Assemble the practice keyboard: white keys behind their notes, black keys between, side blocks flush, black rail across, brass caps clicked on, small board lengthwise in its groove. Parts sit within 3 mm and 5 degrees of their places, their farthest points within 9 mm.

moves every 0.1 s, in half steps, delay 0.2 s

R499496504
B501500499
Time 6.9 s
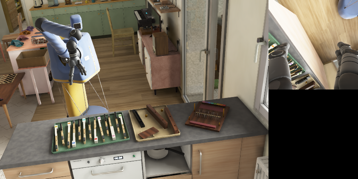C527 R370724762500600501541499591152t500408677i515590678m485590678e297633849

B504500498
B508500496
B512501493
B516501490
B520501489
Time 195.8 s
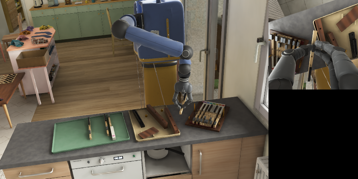C527 R563738652493600503403493525004t500487676i515514677m485514678e475615690

R634498494498514500500
R632500495498514500500e643522518
R620512496498512502500t500525487e642506530
R604528495498510500500e630518531
R564546497498506500500e580536520
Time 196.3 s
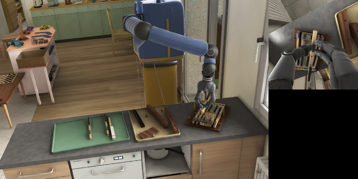C527 R598738650493600504407491537004t500487676i515514677m485514678e510620691

R524558500
R502556500
R496538500
R496520502
R498512504
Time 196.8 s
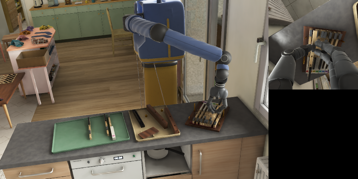C527 R614751649492600504410490541004t500487676i515514677m485514678e530628696

hold
hold
hold
hold
hold
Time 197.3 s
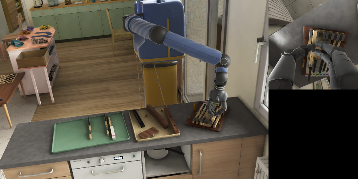C527 R614755649492600504409491541004t500487676i515514677m485514678e530630695

R496496502
Ri500477489m500478489
hold
hold
hold
hold
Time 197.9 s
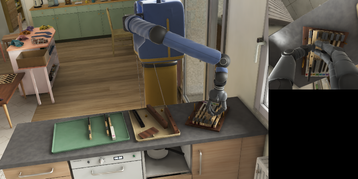C527 R613754649492600504409491541004t500487676i515514677m485513677e530630695

hold
R500508504494500501500
R501518506488500503500
R501520506
R500514504496500500500
R500508504
hold
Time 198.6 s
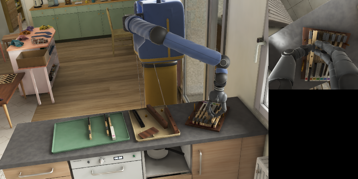C527 R613758649491600499410492542004t500487676i515514677m485513677e530631695

hold
hold
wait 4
R500504504498500500500
R500510504496500500500
R503510506494500503500
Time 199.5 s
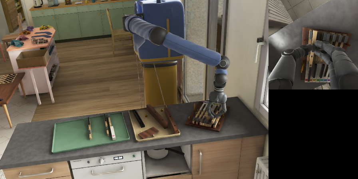C527 R613759649491600498409492542004t500487676i515514677m485513677e530631695

R503504506494500503500
hold
hold
Rt500519491i500482492m500483492
Rt500507498i500494498m500494498
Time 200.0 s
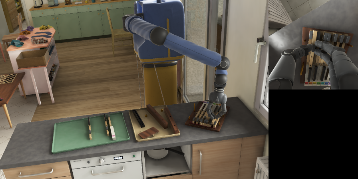C527 R613761650489599494409493542004t500487676i515514677m485513677e531632695

R500498502t500499500i500501500m500501500
Rt500498500i500502500m500502500
Rt500497499i500503500m500503500
hold
hold
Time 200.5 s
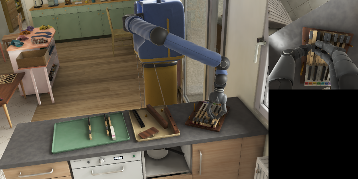C527 R614761650489599494409493542009t500484676i515516678m485516678e531632695

Rt500498500
Rt500498501m500501500
Rt500498501
hold
Rt500499500
Ri500501500
R500496502
R500484502
R498470502t500498500i500502500m500502500
R490450503
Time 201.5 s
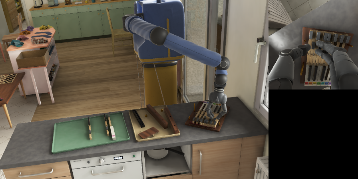C527 R613761650489599494409493542015t500480676i515518678m485518678e531632695

R476440502500498500500
R440450500500496500500
R403472500502492500500
R381488500502490500500
R371498501502490500500
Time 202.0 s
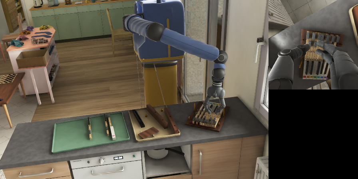C527 R607750649489599494409493541019t500478676i515520678m485520678e522623694

R369500499502490498500
R373500501504488498500e381482492
R373500501504488500500
R373500501502490500500
R373500499502490500500
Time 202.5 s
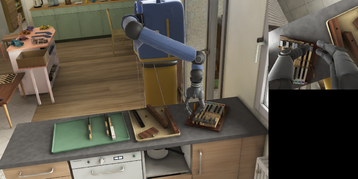C527 R574750649492599494405494531019t500478676i515520678m485520678e489617689

R373500499502490500500
R373502499502490500500
R375500501502490500500e398490522
R375500501502490500500e404490526
R375498501502488500500e401492530
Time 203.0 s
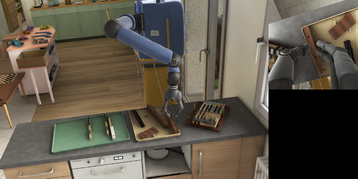C527 R539750648493600494402495521019t500478676i515520678m485520678e457613692

R373500501502488500500e401496534
R373500499502490500500e409498535
R373500499502490500500
R373500499502490500500
R375500499502490500500
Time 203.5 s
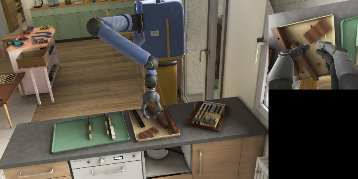C527 R505751648495600496401495511019t500478676i515520678m485520678e430610701

R375500499502488502500e424500544
R375498499502488502500e415522549
R375498499502490500500e399558556
R371502501502490500500e407554558
R369502499500490502500
